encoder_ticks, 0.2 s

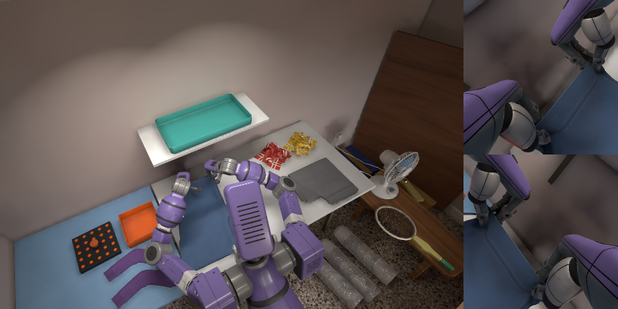R joints 117 30 -60 91 51 -77 31, 676 -70 134, 20 -2 -98, 91 37 18, 0, tips 16 37 123, 22 47 125, 4 45 124, -12 47 122. L joints 112 27 -52 91 47 -81 26, 676 71 134, 20 2 -98, -91 38 -18, 0, tips 15 -36 125, 22 -51 126, 4 -50 127, -13 -47 122. Torso joints 240. Base. Camera -222 251 1329, 60 -30 -74, -48 -88 -3
3383,2387,1363,3088,2631,1171,2399,0,16,37,123,22,47,125,4,45,124,-12,47,122,3325,2354,1457,3084,2588,1127,2340,0,15,-36,125,22,-51,126,4,-50,127,-13,-47,122,240,0,0,2048

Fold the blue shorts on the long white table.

3389,2409,1374,3154,2625,1143,2430,0,19,70,105,18,26,112,5,35,118,-12,47,122,3333,2381,1456,3153,2587,1110,2377,0,20,-77,103,18,-26,113,5,-36,118,-12,-47,121,240,0,0,2048
